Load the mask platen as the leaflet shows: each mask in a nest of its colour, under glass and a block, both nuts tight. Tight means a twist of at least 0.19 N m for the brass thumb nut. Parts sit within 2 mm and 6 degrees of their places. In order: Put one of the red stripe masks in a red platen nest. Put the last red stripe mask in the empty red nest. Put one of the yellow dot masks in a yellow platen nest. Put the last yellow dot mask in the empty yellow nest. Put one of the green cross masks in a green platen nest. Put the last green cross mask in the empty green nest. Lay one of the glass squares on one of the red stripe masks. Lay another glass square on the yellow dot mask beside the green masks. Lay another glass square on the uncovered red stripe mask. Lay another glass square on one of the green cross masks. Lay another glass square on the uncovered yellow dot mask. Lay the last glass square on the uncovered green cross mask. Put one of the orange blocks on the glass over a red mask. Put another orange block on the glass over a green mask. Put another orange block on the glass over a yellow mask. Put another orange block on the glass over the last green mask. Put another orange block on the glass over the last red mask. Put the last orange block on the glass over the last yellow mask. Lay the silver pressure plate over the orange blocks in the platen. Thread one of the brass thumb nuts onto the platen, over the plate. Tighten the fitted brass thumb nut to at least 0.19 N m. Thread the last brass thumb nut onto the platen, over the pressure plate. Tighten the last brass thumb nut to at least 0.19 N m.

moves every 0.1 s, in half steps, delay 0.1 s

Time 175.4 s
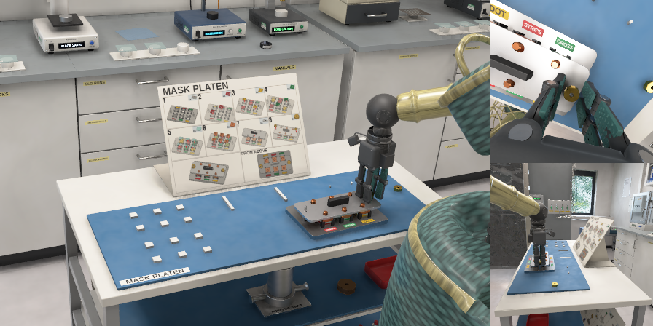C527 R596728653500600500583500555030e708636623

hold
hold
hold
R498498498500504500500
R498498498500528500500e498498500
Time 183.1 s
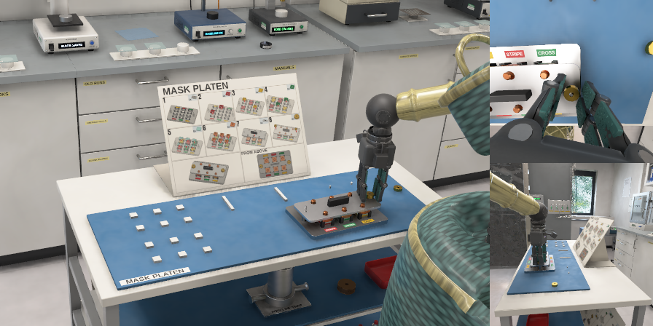C527 R596727653500600500599500511030e707632622

hold
R498500500500504500500
R498500500500524500500
R498500500500550500500e498494498
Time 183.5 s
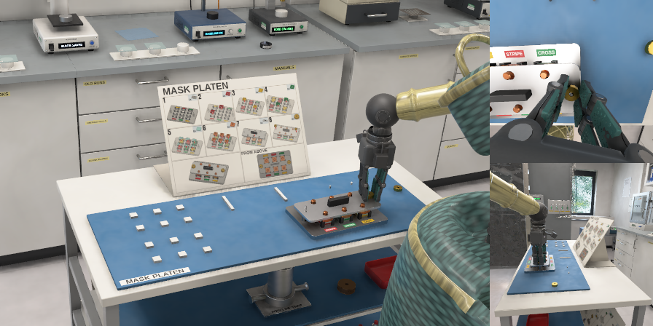C527 R596727653500600500599500510020e706632622

R498500500500576500500
R498500500500596500500e491478493
R498500500500604500500
R498500500500606500500e487470491
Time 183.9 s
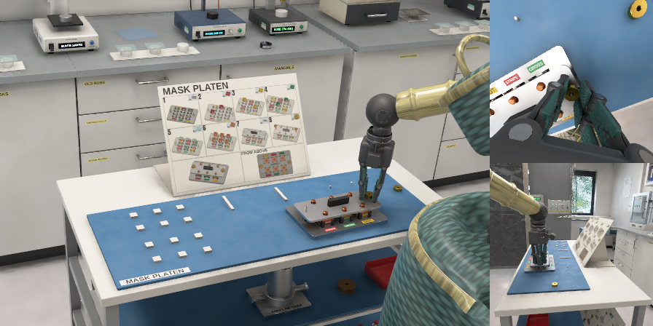C527 R596727653500600500586500450020e704627621

R498500500500606500500
R498500500500606500500e485470491
R498500498500606500500
R498500498498606500500e481466487
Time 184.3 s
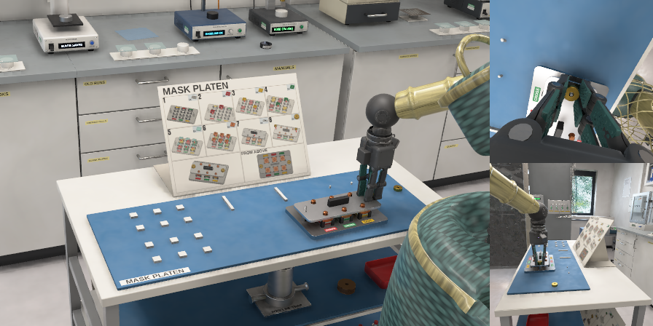C527 R596727653500600500534500406020e702622619

R498500498498604500500
R498500498498604500500e477462486
R498500498500606500500e475462486
R498500498500606500500
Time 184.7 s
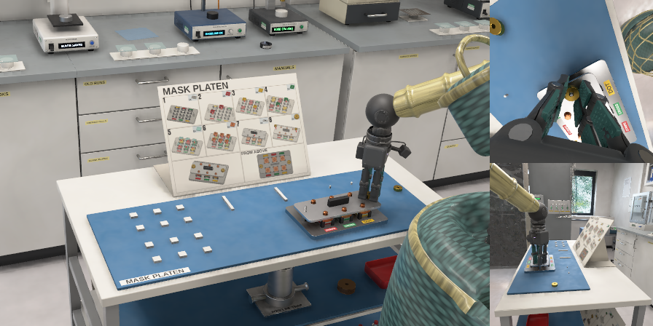C527 R596728653500600500457500410020e697614616

R498500498498606500500e465456480
R498500498498606500500
R498500498500604500500e458454479
R498500498500604500500
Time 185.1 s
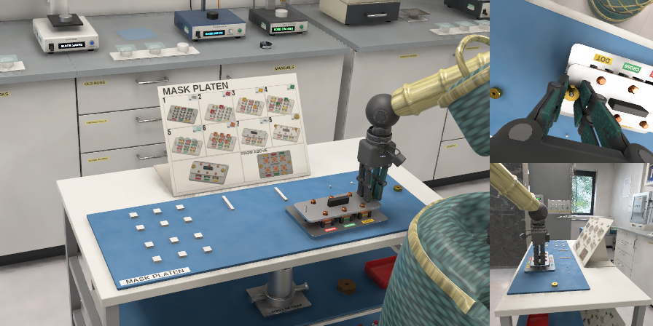C527 R596728653500600500405500468020e689605612

R498500498500604500500e448452473
R498500498500604500500
R498500498498606500500e438452468
R498500498498606500500
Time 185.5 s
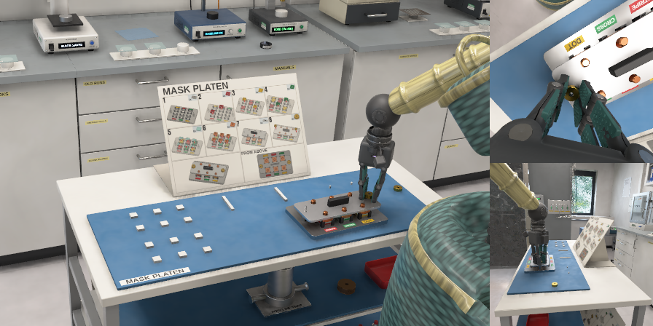C527 R596728653500600500411500545020e678594606

R498500498500604500500e428456467
R498500498500604500500
R498500498500604500500e421462463
R498500498500602498500
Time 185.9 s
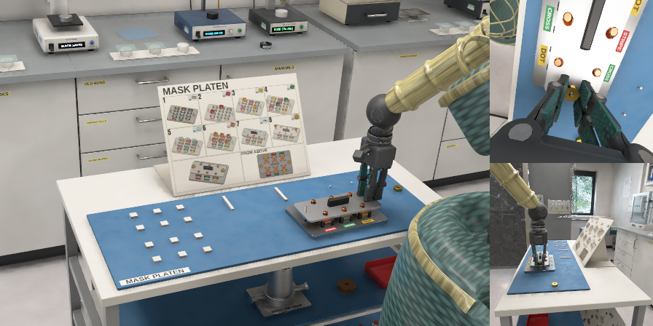C527 R596728653500600500470500595020e663585599

R498500498500590498500
R498500498500570498500e421478465
R498500500500540500500
Re473494490
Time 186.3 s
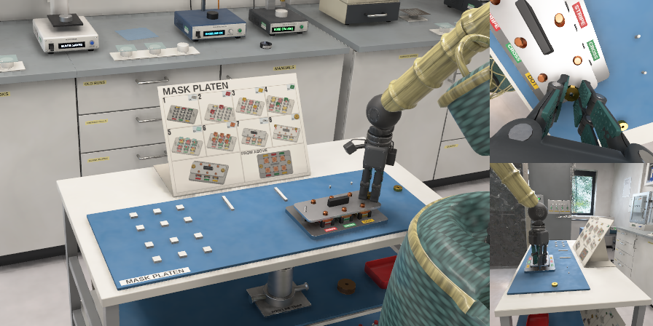C527 R596728653500600500535500594020e647579591

hold
hold
R498498500500500500510
hold
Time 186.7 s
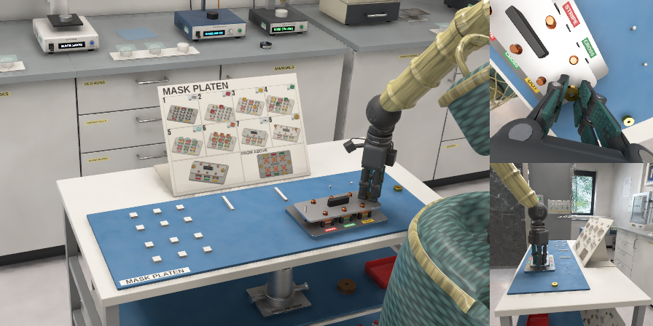C527 R596728653500600500541500591020e643578590

hold
hold
R500500498500496500500
R500502500500476500500
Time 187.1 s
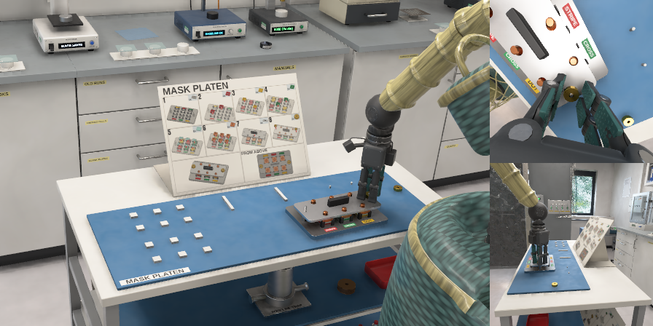C527 R596727653500600500541500591030e643578589

R500500500500450500500e539510517
R500500500502424500500e562518528
R500500498502404500500
R500500498500396498500e581530537
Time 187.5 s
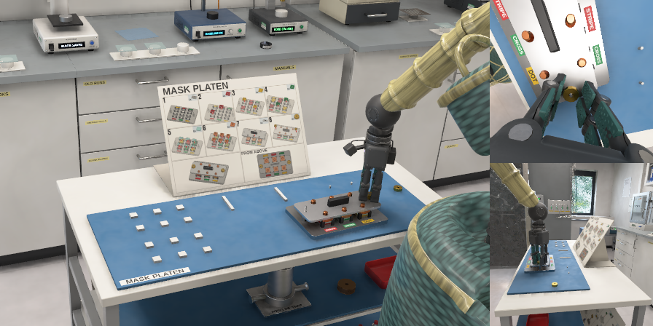C527 R596728653500600500507500600030e651580593

R498500500500396498500
R498500500500396500500e579540537
R500498500500394500500
R500498498500396500500e575548535
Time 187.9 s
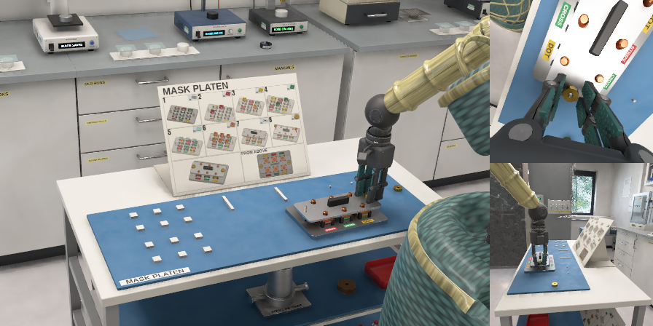C527 R596728653500600500434500575030e667588601

R498500498500396500500
R500502500500396500500e562550532
R500500500500396500500
R500500500500396500500e552550527
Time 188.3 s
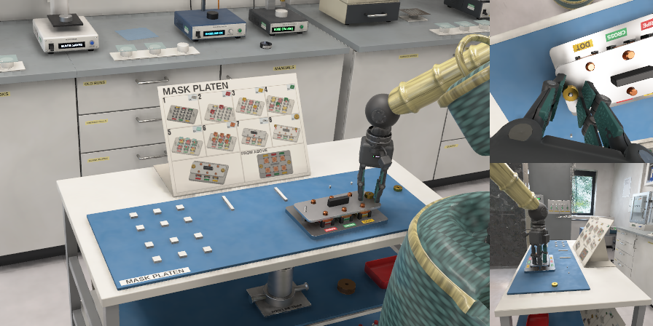C527 R596728653500600500400500505030e682598608

R498500498502396500500
R500500498502396500500e544548523
R500498498500394500500
R500500500500396500500e535548520
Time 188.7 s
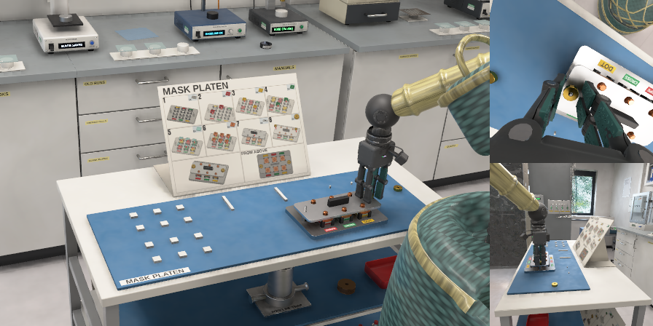C527 R596727653500600500426500433030e692608614

R498502500500396500500
R500500500500394500500e527542516
R500498500502394500500
R500500498502396500500e521536513
